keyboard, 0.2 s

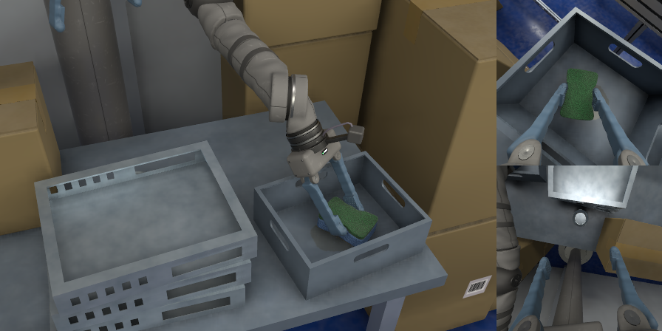R -247 434 858, 0 100 0, -78 0 -62, 124. L 182 769 709, 45 83 -34, -59 0 -80, 49. Camera 797, 0 67 74, 100 0 0

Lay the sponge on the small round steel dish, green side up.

L> a13 f1 s9 e7 x2
